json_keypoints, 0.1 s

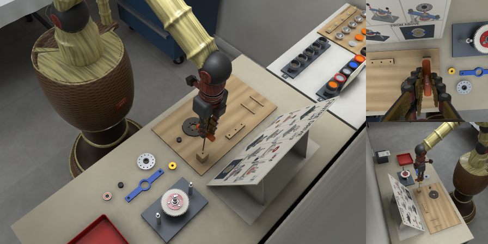R 640 -26 194, 0 -1 -100, -17 -99 1, 15. Base. Camera 908 -507 1039, -34 45 -83, 79 61 1
{"arm": {"points": [640.8, -25.1, 313.7, 643.2, -9.0, 193.5, 637.4, -43.2, 193.8]}, "base": [0.0, 0.0, 0.000]}

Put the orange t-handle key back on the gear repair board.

{"arm": {"points": [640.3, -25.6, 304.8, 641.7, -15.8, 184.8, 638.7, -35.8, 184.8]}}
